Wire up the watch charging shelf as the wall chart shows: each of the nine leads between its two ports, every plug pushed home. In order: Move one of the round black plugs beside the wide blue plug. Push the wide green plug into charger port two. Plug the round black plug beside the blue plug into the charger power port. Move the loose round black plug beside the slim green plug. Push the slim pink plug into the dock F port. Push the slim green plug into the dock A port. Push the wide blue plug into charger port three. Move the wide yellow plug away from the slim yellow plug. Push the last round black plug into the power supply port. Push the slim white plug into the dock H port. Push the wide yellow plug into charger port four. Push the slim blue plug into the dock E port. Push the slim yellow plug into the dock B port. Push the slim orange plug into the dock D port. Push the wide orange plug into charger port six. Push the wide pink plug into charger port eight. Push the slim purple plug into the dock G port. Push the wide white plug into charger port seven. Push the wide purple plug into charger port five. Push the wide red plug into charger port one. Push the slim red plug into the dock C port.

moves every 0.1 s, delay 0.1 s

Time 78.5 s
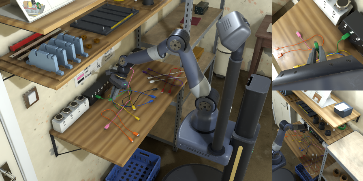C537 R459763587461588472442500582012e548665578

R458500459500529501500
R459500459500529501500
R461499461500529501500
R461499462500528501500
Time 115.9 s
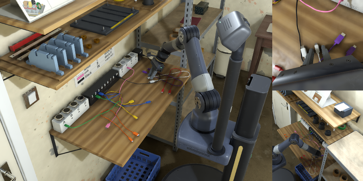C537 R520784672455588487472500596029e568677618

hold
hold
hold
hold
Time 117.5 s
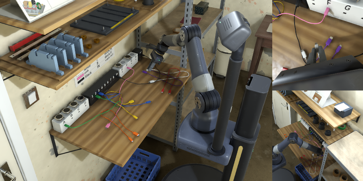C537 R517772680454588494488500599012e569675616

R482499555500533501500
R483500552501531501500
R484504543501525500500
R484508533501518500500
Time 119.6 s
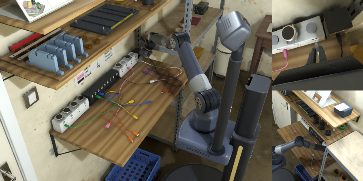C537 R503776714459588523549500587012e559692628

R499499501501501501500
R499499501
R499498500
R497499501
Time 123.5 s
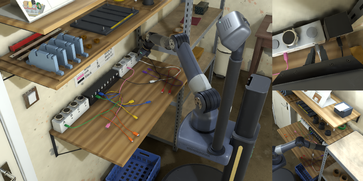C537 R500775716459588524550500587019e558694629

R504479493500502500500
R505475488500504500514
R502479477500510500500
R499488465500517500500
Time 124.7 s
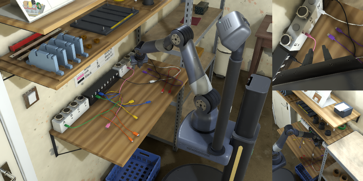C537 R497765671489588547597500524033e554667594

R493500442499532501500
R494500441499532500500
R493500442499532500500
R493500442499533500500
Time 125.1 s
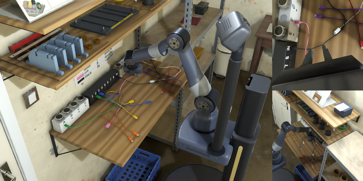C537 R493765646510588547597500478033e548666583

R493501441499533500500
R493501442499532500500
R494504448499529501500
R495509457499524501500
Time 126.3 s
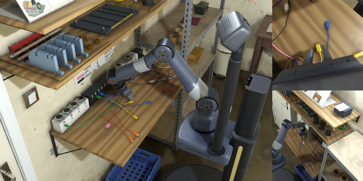C537 R488777607539588527557501418033e532675574

hold
hold
R501499501
R501500502
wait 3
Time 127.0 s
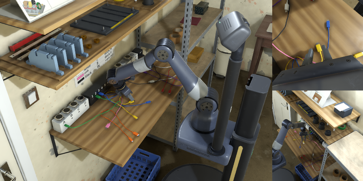C537 R488777607539588527557501418033e532675574

R502502500498499502500
R503507500496497505500
R503512501496495506500
R502516501496495505500
R501514500
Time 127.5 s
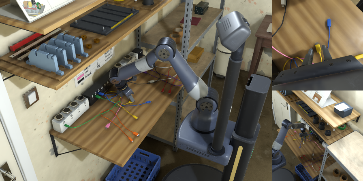C537 R488780607533591525560500420033e534674575

R501510500
hold
R502501500
R502501500500500501467
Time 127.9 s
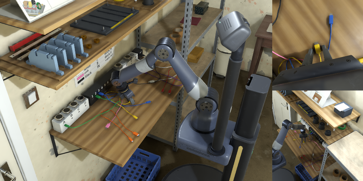C537 R488784607530592524562500421033e533675575

hold
hold
hold
R500501502500500500500
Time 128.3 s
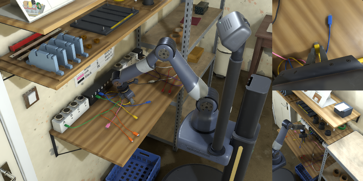C537 R489784607530593523562500421016e533674575

R500501502
hold
hold
hold
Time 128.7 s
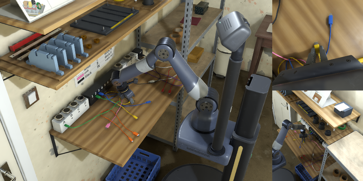C537 R488784607530593523562500421016e533674575

hold
R501495501
R501487501
R500474501500497500500
R497465502500493500500
R492467504501485499500
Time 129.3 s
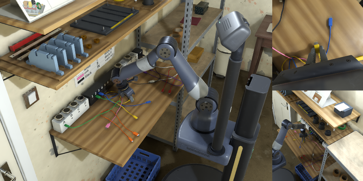C537 R488779607529593524563500423016e536672575

R486473506501475499500
R480484507501464499500
R476493509502457500500
R474498511502454500500
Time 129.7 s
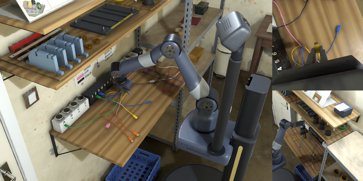C537 R482768610520592533586500450016e540668572

R474499510502454500500
R473499510502454501500
R473499510502454501500
R474499511502454501500
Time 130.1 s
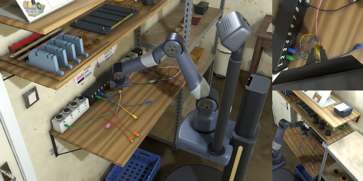C537 R470767614493591541599500517016e543667572

R475500510502454501500
R477501509501460501500
R480504508501468501500
R485512507501479501500
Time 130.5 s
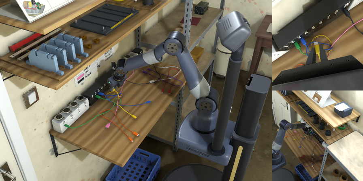C537 R459768618468590530568500573016e544667576

R488518506500487501500
R491517505500494501500
R493511504
R494505503
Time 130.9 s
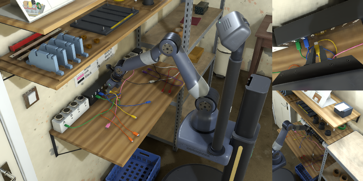C537 R453774621461589523550500586016e539671581

R496501503
R498499502
hold
hold
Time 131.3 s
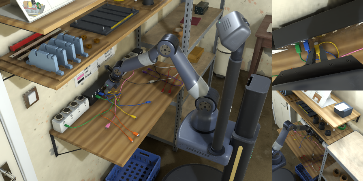C537 R451775622461589523550500586016e537673582

hold
R499500501499499499500
R498500501499498498500
R497500502
R497499502
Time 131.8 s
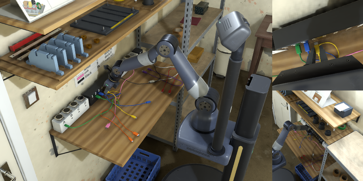C537 R450776622462590521549500587016e536674582

R496499503499500500500
R495499504
R494499504
R493500505
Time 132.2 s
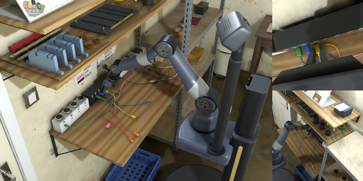C537 R448776623462590520549501587016e535675583

R491500506
R489500507
hold
R493500504
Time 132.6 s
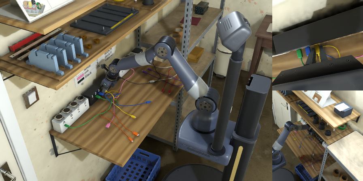C537 R446776624464591520549501587016e533677584

R498500502
R502500500
R503500499
hold
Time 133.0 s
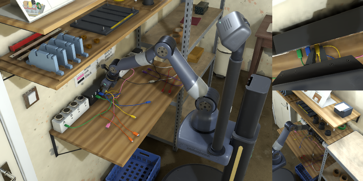C537 R446776624462590520549501587016e534676584

hold
R502499500500500499510
R502499500500500499507
hold
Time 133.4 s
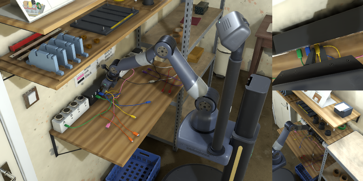C537 R447776624462590521549500587022e534676584

hold
R502499499
R503494499
R505488498
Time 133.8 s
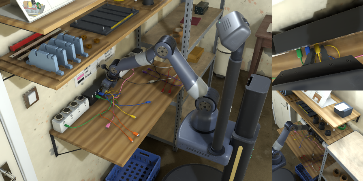C537 R447776624463590521549500587023e534676583

R510482497500504501500
R516480495500510501506
R524485493500521500500
R531493491501530500500
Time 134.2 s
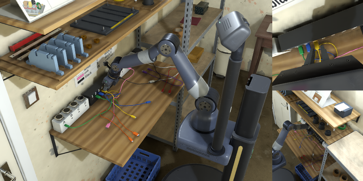C537 R451769623463590523555501584027e539671581

R537497490501538500500
R542498490501543501500
R544499490501546501500
R545500490501547500500
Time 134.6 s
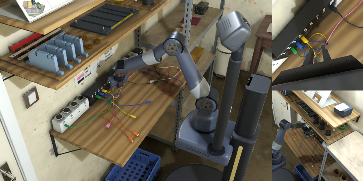C537 R466767618480590539590500544029e544666574

R545500489500547500500
R545500489500548500500
R546500489500548499500
R546500488500548499500
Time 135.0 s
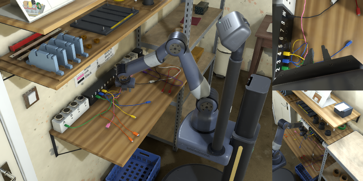C537 R484767614510589544597501476029e546665571

R545500489500547499500
R544501489500546498500
R539503490500540498500
R532506492500533499500
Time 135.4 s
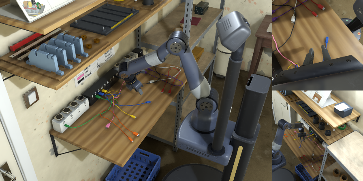C537 R503767609537589528559501419029e547664572

R521514494499522500500
R511521497499512500500
R505519499500505500500
R502514500
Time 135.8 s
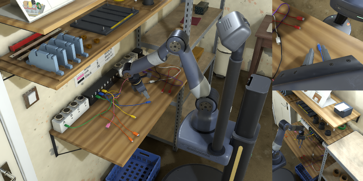C537 R513773606545588513528500404029e546665576

R501507500
hold
hold
R502502500500499500500
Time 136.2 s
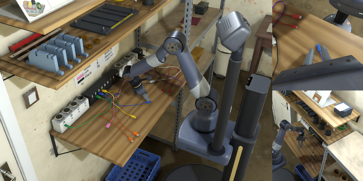C537 R513777606545588513526500404029e544666577

R502507500499498500500
R503513500499497500500
R503516500500497500500
R502514500
